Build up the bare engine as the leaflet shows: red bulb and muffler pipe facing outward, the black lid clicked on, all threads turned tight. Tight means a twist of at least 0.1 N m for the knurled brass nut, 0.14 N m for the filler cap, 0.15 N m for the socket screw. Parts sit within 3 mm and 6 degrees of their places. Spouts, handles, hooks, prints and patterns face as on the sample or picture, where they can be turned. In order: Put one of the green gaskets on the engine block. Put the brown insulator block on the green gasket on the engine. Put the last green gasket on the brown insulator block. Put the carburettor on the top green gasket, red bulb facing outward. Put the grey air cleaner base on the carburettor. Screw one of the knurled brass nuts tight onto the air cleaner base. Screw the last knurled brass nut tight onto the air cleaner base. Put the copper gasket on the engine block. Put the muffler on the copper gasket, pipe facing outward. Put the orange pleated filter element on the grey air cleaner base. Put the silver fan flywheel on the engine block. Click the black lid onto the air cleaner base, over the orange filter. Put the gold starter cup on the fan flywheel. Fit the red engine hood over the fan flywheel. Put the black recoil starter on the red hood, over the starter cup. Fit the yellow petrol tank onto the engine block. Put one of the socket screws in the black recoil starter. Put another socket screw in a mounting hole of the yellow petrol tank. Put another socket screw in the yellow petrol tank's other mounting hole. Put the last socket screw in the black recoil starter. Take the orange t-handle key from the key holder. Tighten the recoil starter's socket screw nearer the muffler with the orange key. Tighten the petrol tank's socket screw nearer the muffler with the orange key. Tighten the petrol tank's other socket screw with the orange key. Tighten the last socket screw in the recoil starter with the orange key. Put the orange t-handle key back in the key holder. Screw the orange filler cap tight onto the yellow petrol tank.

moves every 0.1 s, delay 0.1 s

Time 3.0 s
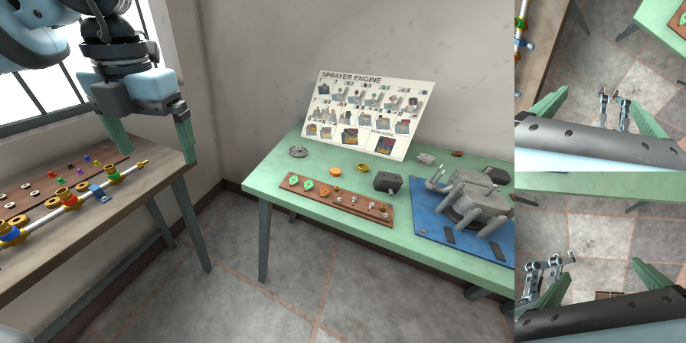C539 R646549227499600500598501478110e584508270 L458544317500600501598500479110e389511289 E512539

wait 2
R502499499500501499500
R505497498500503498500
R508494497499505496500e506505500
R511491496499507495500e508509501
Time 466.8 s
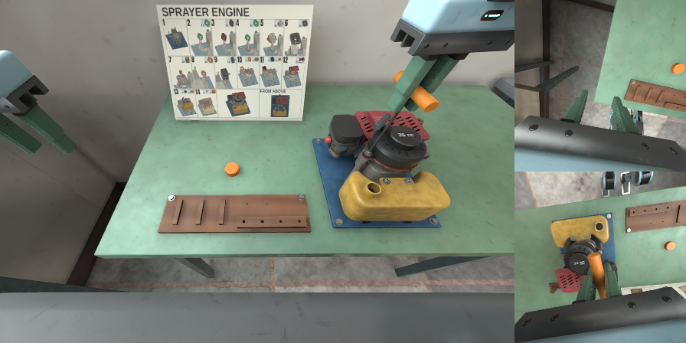C555 R553544310502600499400502497015e617511274 L420554301500600501600500500044e363522253 E500554

R500501500500554500500
R500501500500555500500e500491495
R500501500500555500500
R500501500500555500500e499490495
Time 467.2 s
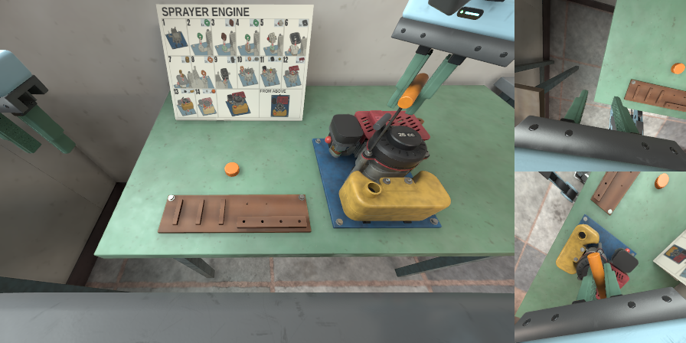C555 R553544310501600500430501571015e617507271 L420553300500600501600500500044e363522253 E500554

R500501500500554500500
R500501500500554500500
R500501500500555500500e498490495
R500500500500555500500
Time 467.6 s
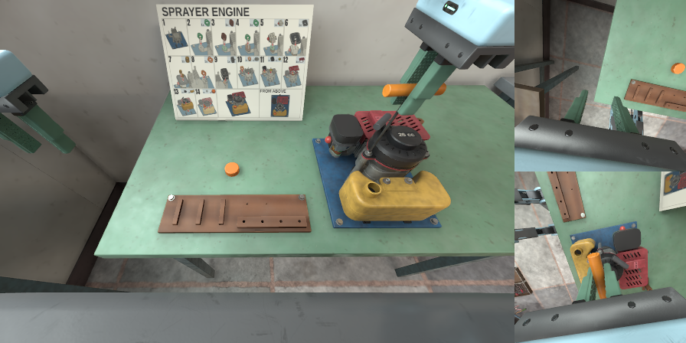C555 R553544310502600500505500600015e617504269 L420553300500600501600500500044e363521253 E500554

R500500500500555500500e498490495
R500500500500554500500
R500500500500553500500e498489494
R500500500499552500500e499495498
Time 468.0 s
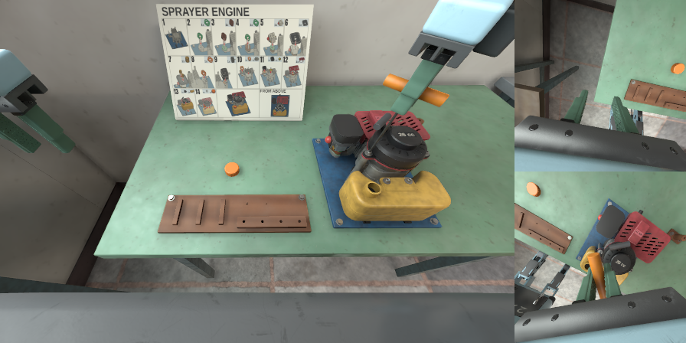C555 R553544310502600500576499564015e616499267 L420553300500600501600500500044e363521253 E500554

R500500500500552500500
R500500500500552500500
R500500500500552500500e501502500
R500500500500552500500
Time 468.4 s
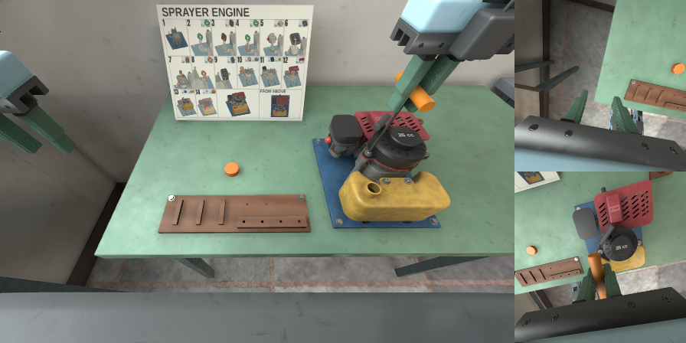C555 R553544310502600499600498492015e616497266 L420554301500600501600500500044e363522253 E500554

R500500500500552500500e501503501
R500500500500552500500
R500500500500552500500e501500499
R500500499501552500500
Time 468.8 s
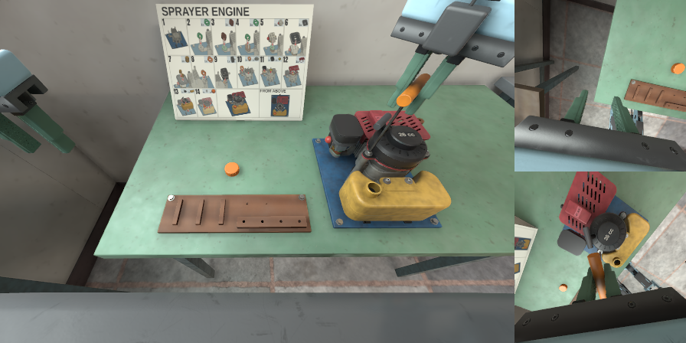C555 R553544310502600499564498424015e616498266 L420553300500600501600500500044e363521253 E500554

R500500499501553500500
R500500500500554500500
R500500501500542500500
R500500500500520500500
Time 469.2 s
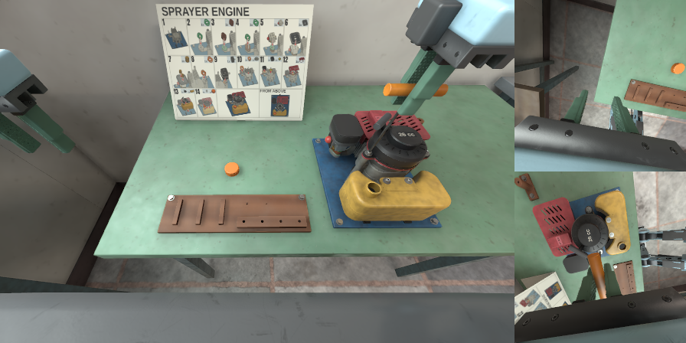C555 R553544310502600499492499400015e615496265 L420553300500600501600500500044e363521253 E500554

R500500500500505500500
hold
R500500500500500500500
R500498500500497500500
R500495500500491500500e502508505
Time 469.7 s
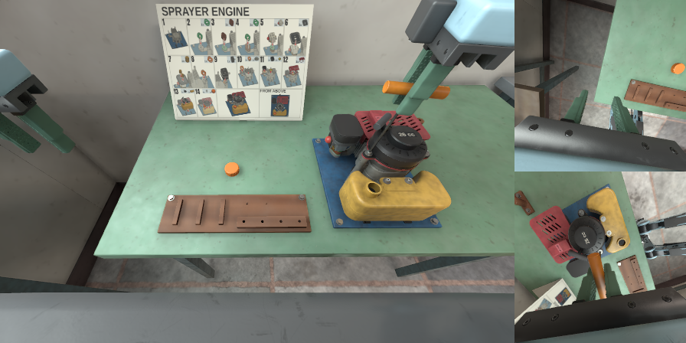C555 R553544310502600499482499402015e615495265 L420553300500600501600500500044e363521253 E500554

R500495500500478500500e504518511
R501499500500461500500e504521512
R501500500499450500500
R500500500499447500500
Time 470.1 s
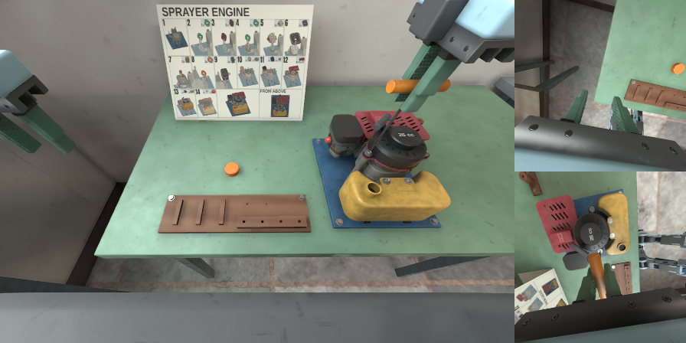C555 R553543310502600500516499401015e616501268 L420553300500600501600500500044e363521253 E500554

R499500500500447500500
R500500500500448500500e501508504
R500500500500447500500
R500500500500447500500e500504502
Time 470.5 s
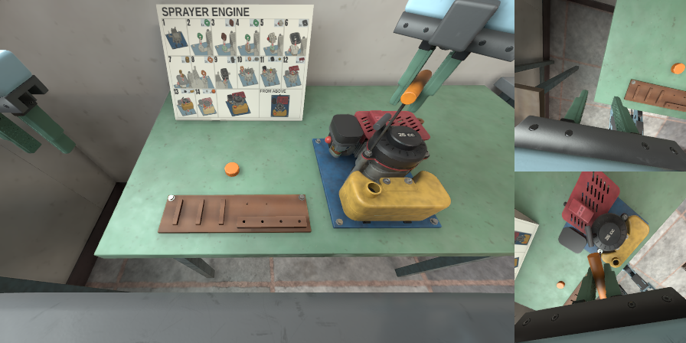C555 R553543310502600499582498443015e617506271 L420553300500600501600500500044e363521253 E500554

R500500500499447500500e500502501
R500500500499447500500
R500500500500446500500
R500500500500447500500e501507503
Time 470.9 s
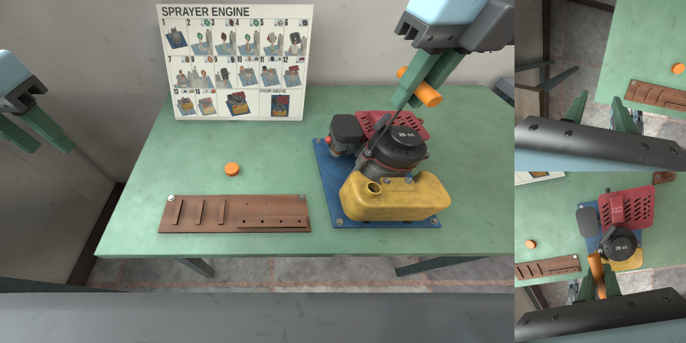C555 R553542310502600499598498519015e617508272 L420553300500600501600500500044e363521253 E500554

R500500500500447500500
R500500499500447500500
R500501500499447500500e499507504
R500500500499447500500
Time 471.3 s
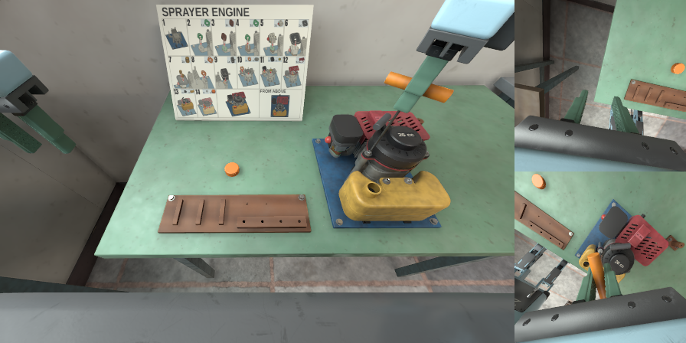C555 R553543310502600499554500584015e617512274 L420553301500600501600500500044e363521253 E500554

R500500500500446500500e501504501
R500500500500446500500e501497498
R500499500500447500500
R500500500500447501500e500503501
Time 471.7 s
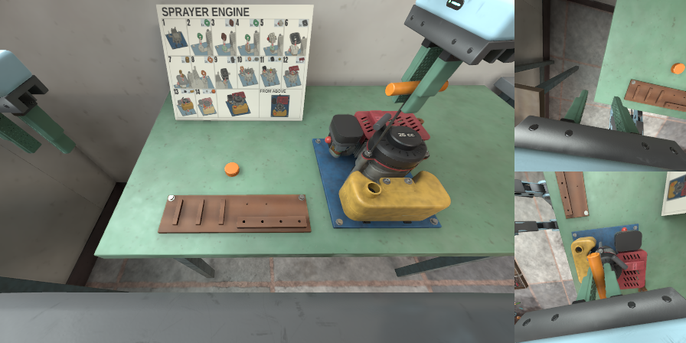C555 R553543310502600499477501597015e616513275 L420553300500600501600500500044e363521253 E500554

R500501500500447500500e500503501
R500499500500447500500e501497498
R500499500500446500500e501497498
R500500500500447500500
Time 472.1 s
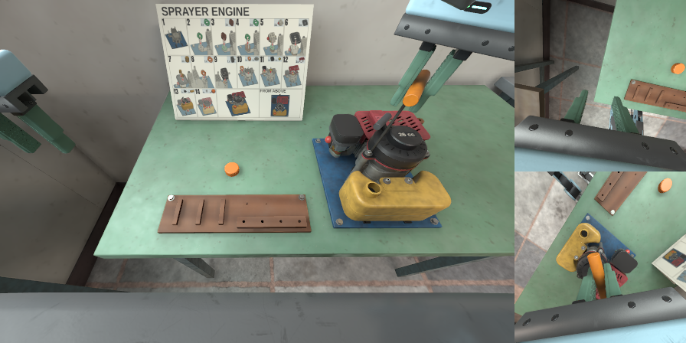C555 R553543310502600499414502551015e616513275 L420553300500600501600500500044e363521253 E500554

R500501500499447500500e500500500
R500500500499446500500e501497498
R500499500500458501500
R499501500501480501500e501498498
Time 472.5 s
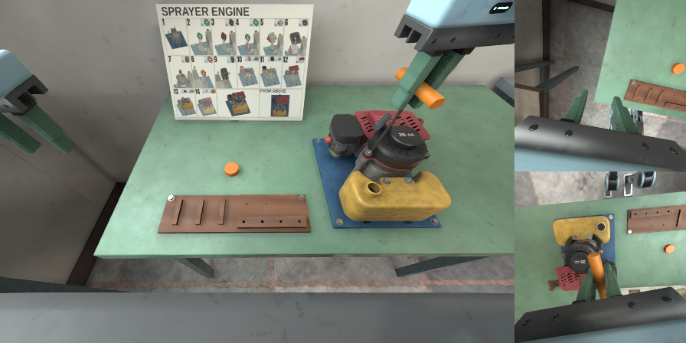C555 R553542310502600499404502473015e616513275 L420553300500600501600500500044e363521253 E500554

R499502501
R500503500e501495497
R500504500e501495497
R500502500500500500500
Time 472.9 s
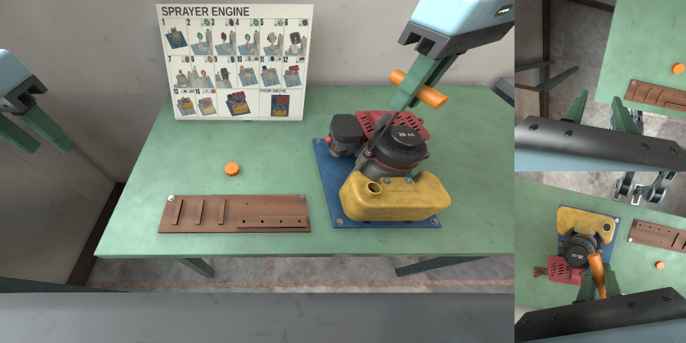C555 R553543310502600500410501456015e617512274 L420553300500600501600500500044e363521253 E500554

hold
hold
R500500500500523500500
R500500501499546500500
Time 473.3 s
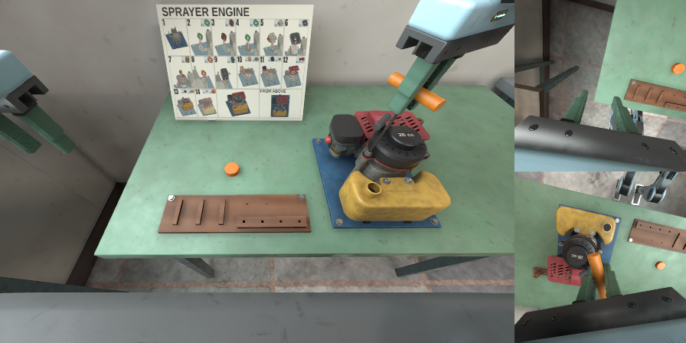C555 R553544310502600500408501460015e617512274 L420553300500600501600500500044e363521253 E500554

R500500501499554500500e499490496
R500500500500554500500
R500500499501554500500
R500500499501554500500e500491495
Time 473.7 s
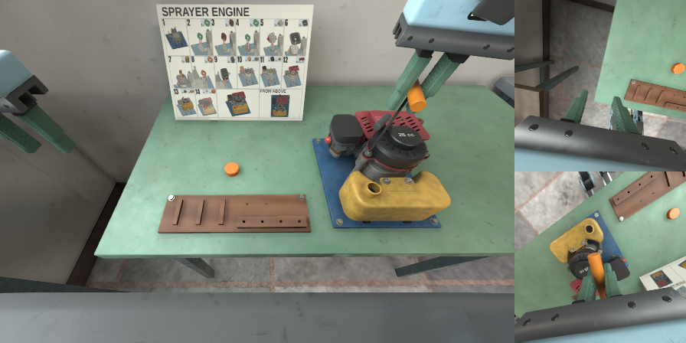C555 R553544310501600499408501539015e617509272 L420553300500600501600500500044e363521253 E500554

R500500500500554500500
R500500500499555500500e499490495
R500500500499555500500
R500500500500554500500e499491495
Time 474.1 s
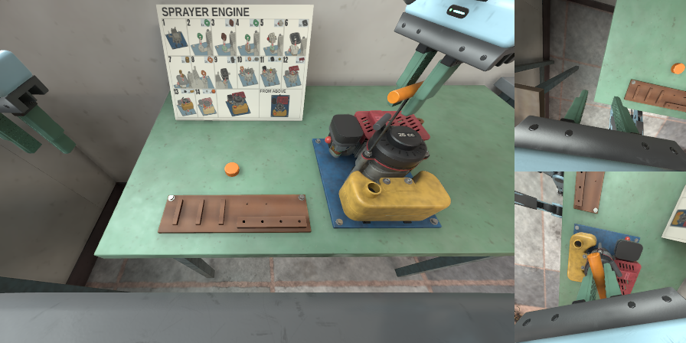C555 R553544310501600499466501594015e617505270 L420553300500600501600500500044e363521253 E500554

R500500500500554500500
R500500500500555500500e498489495
R500500500499555500500
R500500499500554500500e497489494
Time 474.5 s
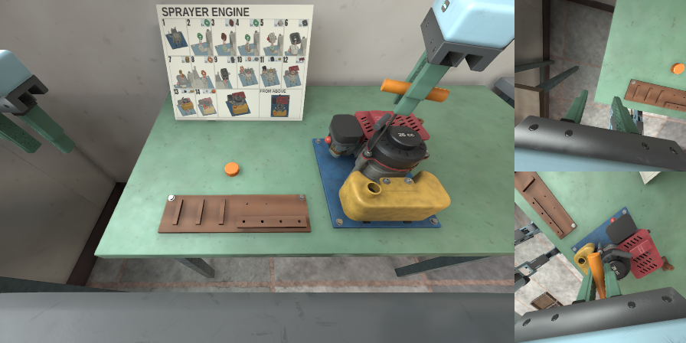C555 R553544310502600499546500589015e617501268 L420554301500600501600500500044e363522253 E500554

R500500499500553500500
R500500500500552500500e499499500
R500499500499552500500
R500499500499552500500e500500501
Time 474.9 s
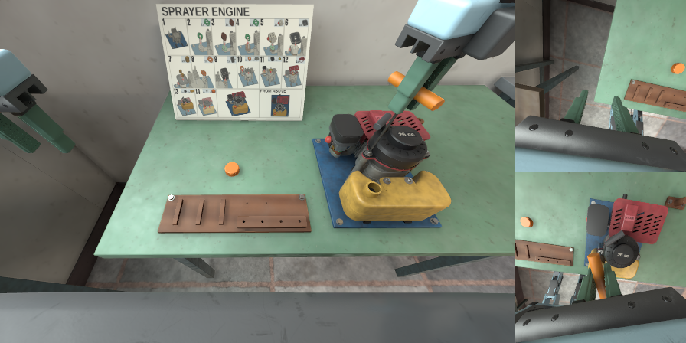C555 R553544310502600499596498530015e616498266 L420553300500600501600500500044e363521253 E500554

R500499500500552500500
R500499499500552500500
R500499499500552500500e501502500
R500499500500552500500
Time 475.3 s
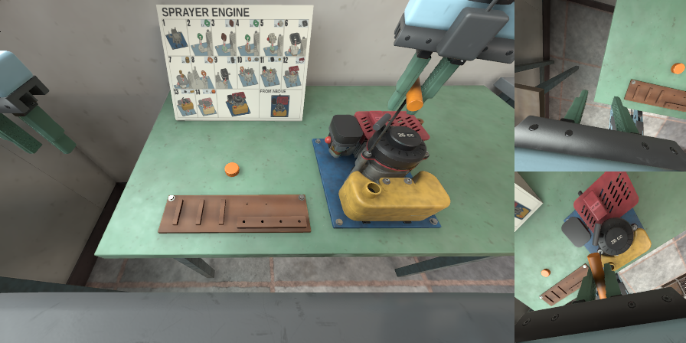C555 R553544310502600499588498453015e616497266 L420554301500600501600500500044e363522253 E500554

R500499500500552500500e500502501
R500499500500552500500
R500499500500553500500
R500499500500554500500
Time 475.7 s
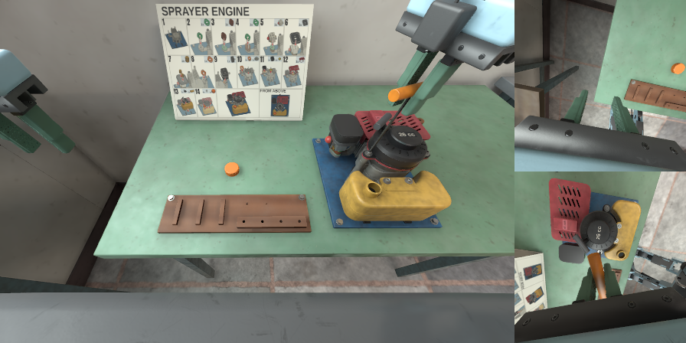C555 R553544310501600499529499404015e616498266 L420553300500600501600500500044e363521253 E500554

R500499500500542499500
R500499500500520499500
R500499500500505500500
hold
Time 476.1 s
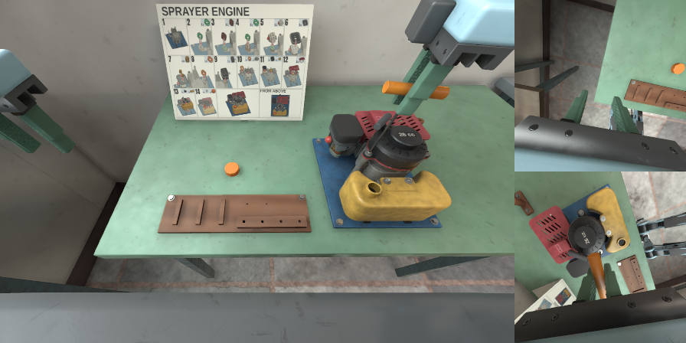C555 R553544310502600499481499402015e615495265 L420553300500600501600500500044e363521253 E500554

hold
R500496500500494500500
R500494500500485500500e502509506
R500496499500470500500e504520512
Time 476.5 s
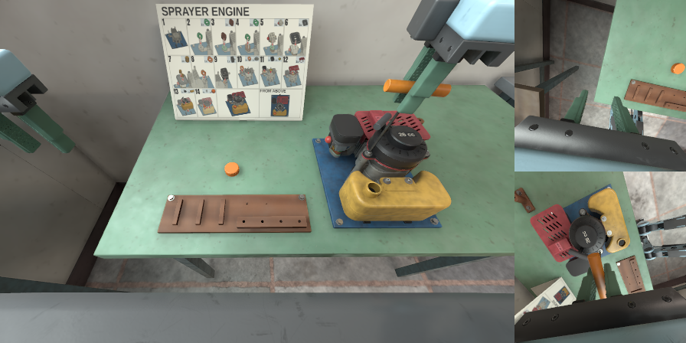C555 R553543310502600499488499401015e615495265 L420553300500600501600500500044e363521253 E500554

R501500500500457500500
R501501500500451500500
R500500500500450500500
R500500500500450500500e500508505
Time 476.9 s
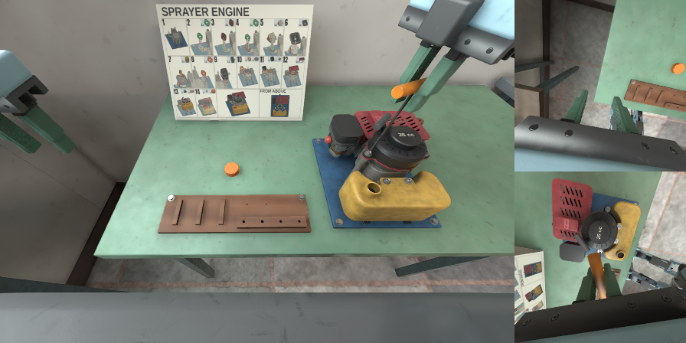C555 R553543310501600499550499413015e617503269 L420553300500600501600500500044e363521253 E500554

R500500500500450500500
R500500500500450500500
R500500500500450499500e499504503
R500500500500450500500e499500501
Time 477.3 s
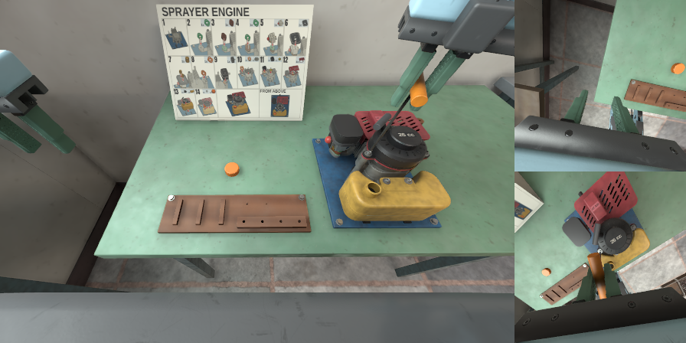C555 R553543310502600499596498471015e617507271 L420553300500600501600500500044e363521253 E500554

R499500499499450500500
R500500500499450500500
R500500500500450500500e500506503
R500500500500450500500
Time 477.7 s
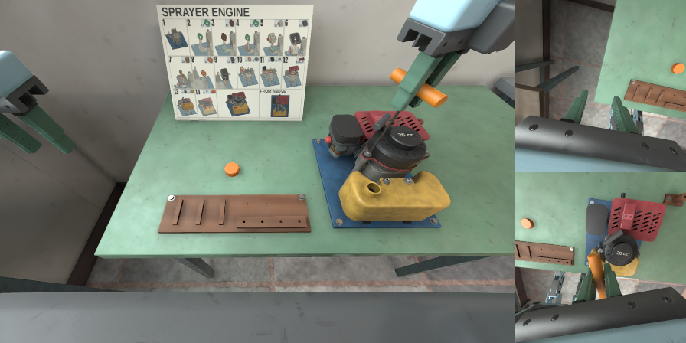C555 R553543310502600499589499545015e617509273 L420554300500600501600500500044e363521253 E500554

R500500500500449500500
R500501500500449500500e499507504
R500500500500450500500e500500500
R500499500500450500500e500496498
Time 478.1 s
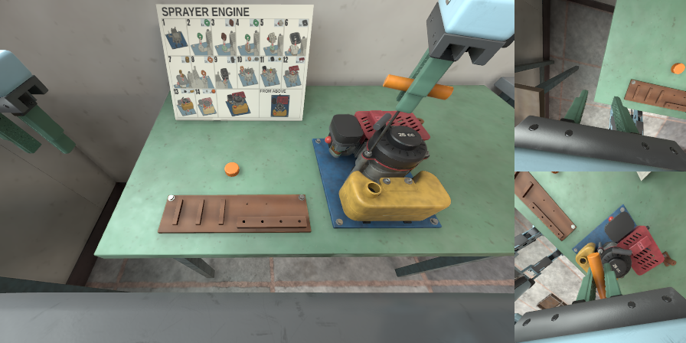C555 R553543310502600499533500594015e617512274 L420553300500600501600500500044e363521253 E500554

R500499500500450500500
R500500500500450500500e500504502
R500501500499449500500e500502501
R500500500499449500500e500496498
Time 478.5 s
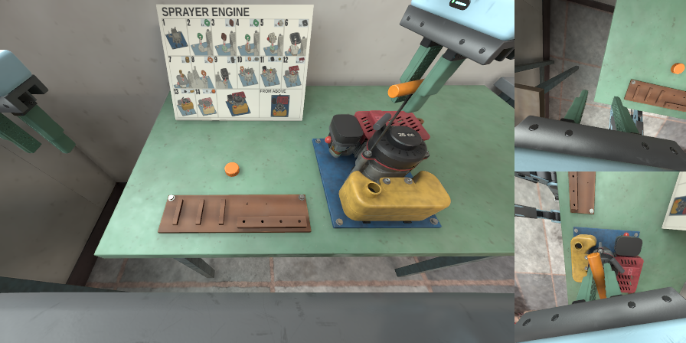C555 R553543310502600499459501591015e616512274 L420553301500600501600500500044e363522253 E500554

R500500500500453500500e501497498
R500500500501471501500
R499502501
R499504501500499500500
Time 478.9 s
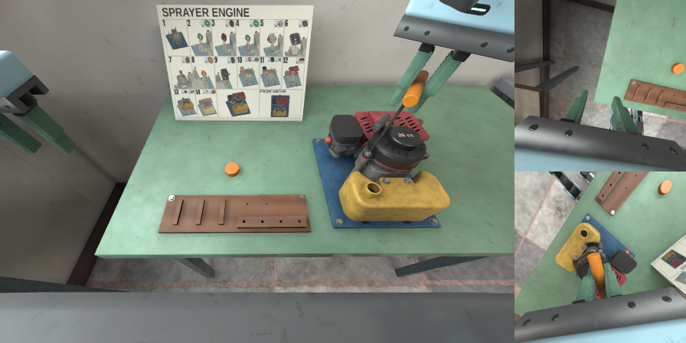C555 R553543310501600500418501557015e617512274 L420554301500600501600500500044e363522253 E500554

R500504500
R500503500
hold
hold
hold
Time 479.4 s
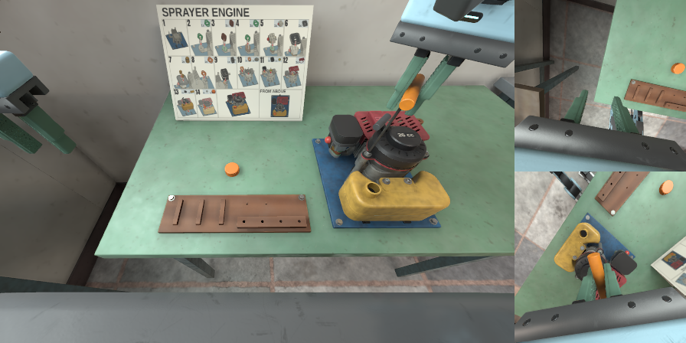C555 R553544310502600500418502557015e617513274 L420554301500600501600500500044e363522253 E500554

R500501500500518500500
R500501500500536500500e501494496
R500501500500542500500
R500501500500541500500
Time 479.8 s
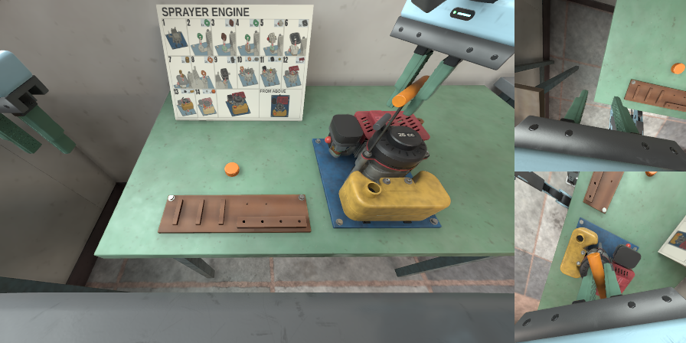C555 R553544310502600500442501581015e617511274 L420553300500600501600500500044e363521253 E500554

R500500500500531500500
R500500500500520500500e501495497
R500500500500515500500
R500500500500514500500
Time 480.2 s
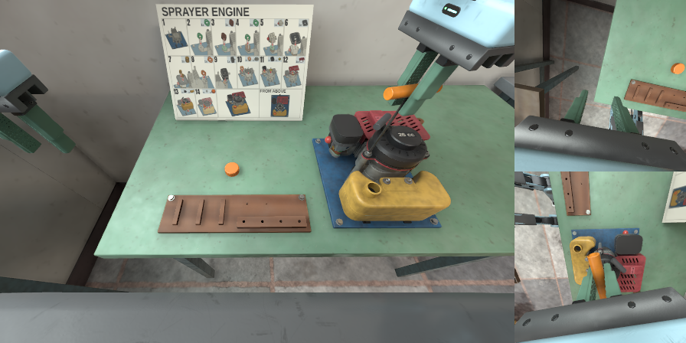C555 R553544310502600500480501598015e617509273 L420553300500600501600500500044e363522253 E500554

R500500500500514500500
R500500500500516500500
R500500499500526500500
R500500500500536500500e500493496
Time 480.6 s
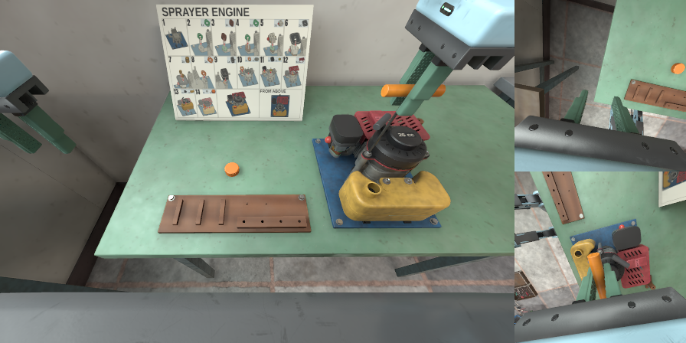C555 R553544310502600500505500600015e617509272 L420554300500600501600500500044e363522253 E500554

R500500500500533500500
R500500500500525500500
R500500500500521500500
R500500500500520500500
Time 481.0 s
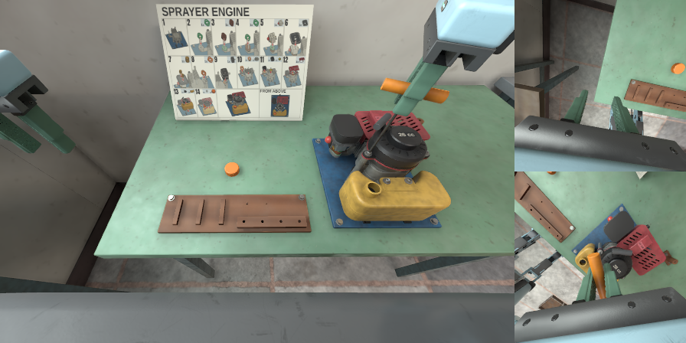C555 R553544310502600500548499588015e617506271 L420553300500600501600500500044e363521253 E500554

R500500500500497500500
R500500500500489500500
hold
hold
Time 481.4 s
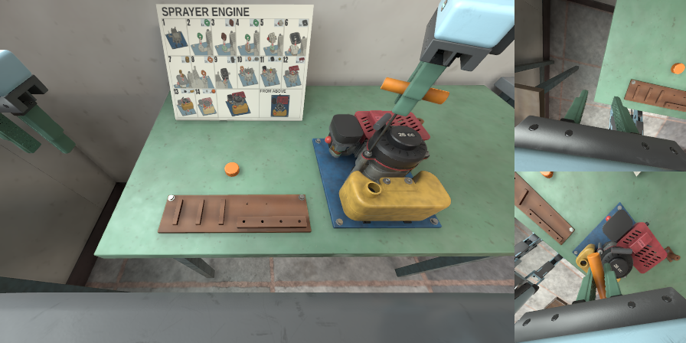C555 R553544310502600500549499587015e617507271 L420553300500600501600500500044e363521253 E500554

hold
R500500500500511500500
R500500500500519500500e500495497
R500500500500514500500
hold
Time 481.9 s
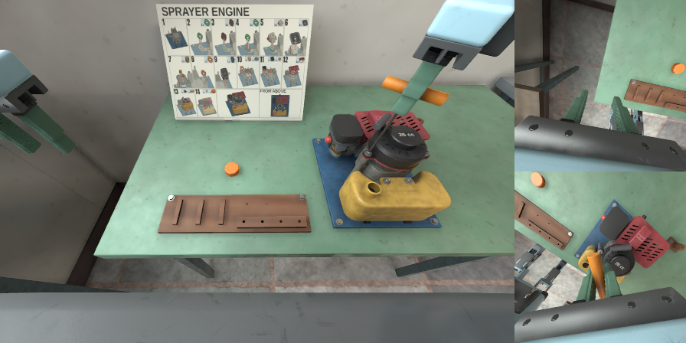C555 R553544310502600500563499578015e617506271 L420553300500600501600500500044e363521253 E500554

R500500500500502500500
hold
hold
R500500500500507500500
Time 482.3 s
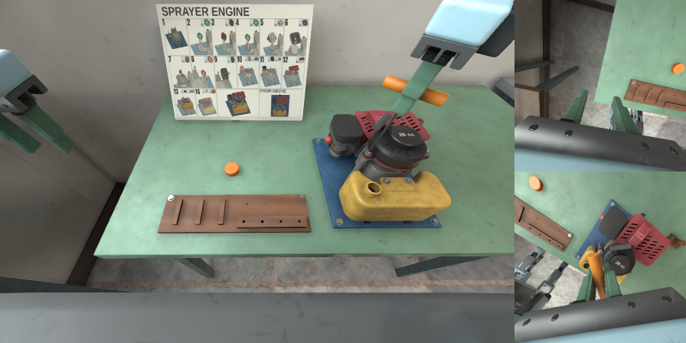C555 R553544310502600500565499576015e617505270 L420553300500600501600500500044e363521253 E500554

R500500500500512500500
R500500500500509500500
hold
hold
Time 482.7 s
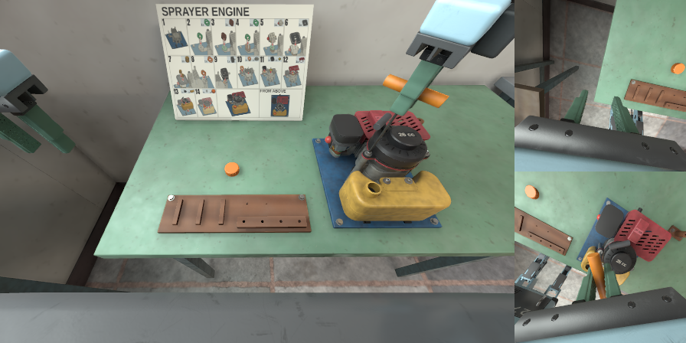C555 R553544310502600500573499569015e617505270 L420553300500600501600500500044e363521253 E500554

R500500500500496500500
R500499500500491500500
R500496500500492500500
R500493500
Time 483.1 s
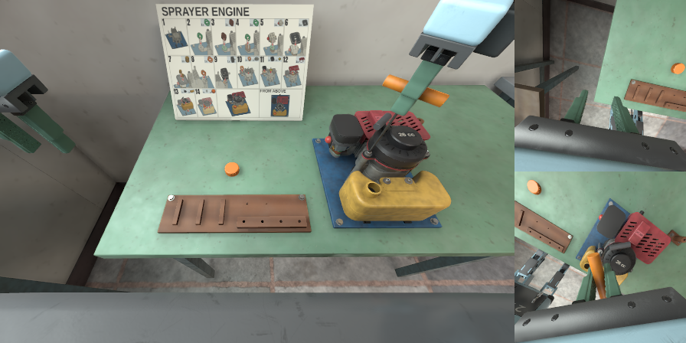C555 R553544310502600500567499574015e617505270 L420553300500600501600500500044e363521253 E500554

R499494500
hold
R500500500
hold
R500498500500499500500
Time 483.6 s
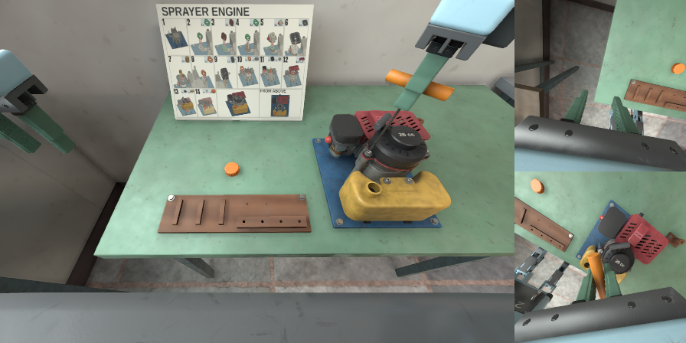C555 R553542310502600500566499575015e617505270 L420553300500600501600500500044e363521253 E500554

R501489500
R504478503500499500500e496489497
R515472512500495500500
R527473521500490500500
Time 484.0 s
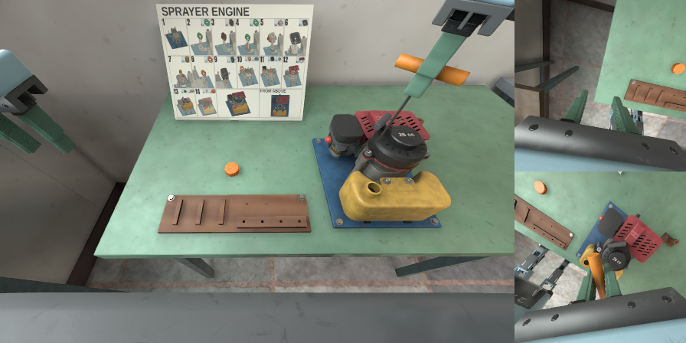C555 R555536311502600500564499577015e616503270 L420553300500600501600500500044e363521253 E500554

R537486528500487500500
R542500532500485500500
R543510533500485499500e506512501
R542515532501485499500e505510501
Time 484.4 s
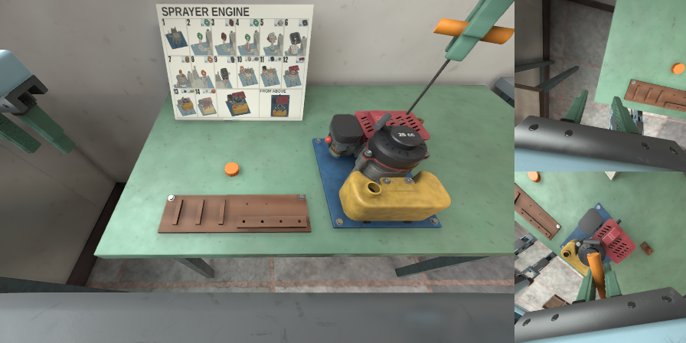C555 R571531324501600499547501588015e617504270 L420553300500600501600500500044e363521253 E500554

R541517532501485499500
R541518532500486500500
R541519532500486500500
R540521532501486499500
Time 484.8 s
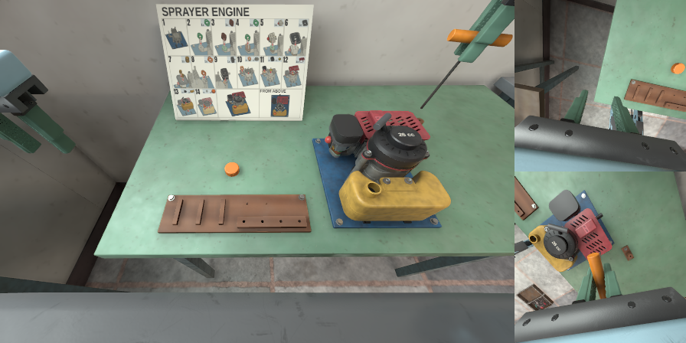C555 R588538338501600498527502596015e618509272 L420553300500600501600500500044e363521253 E500554

R538525530501486499500
R536530528501487499500e493510510
R534533528501488499500
R531533525501489499500
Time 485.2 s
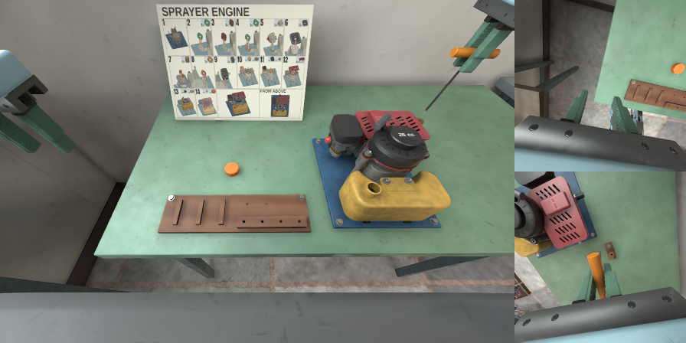C555 R605550351501600498507501600015e615514277 L420553300500600501600500500044e363522253 E500554

R521528517501492499500
R510519509501496499500
R503509503
R500503501
